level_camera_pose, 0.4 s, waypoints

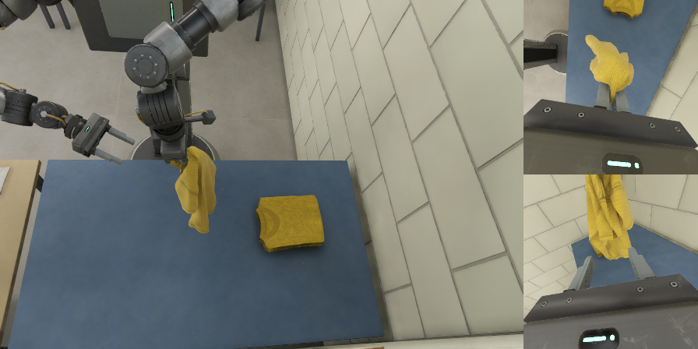R -255 910 511, 92 26 -30, -31 1 -95, 60. L -75 781 433, 18 98 1, 8 0 -100, 6. Base. Camera 2075, 13 88 45, 99 -15 0
R436727378592526470469501405060 L481695358518598501508500400006 B500500500

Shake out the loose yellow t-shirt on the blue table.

R436727378592526470469500405060 L481695358518598501507500400007
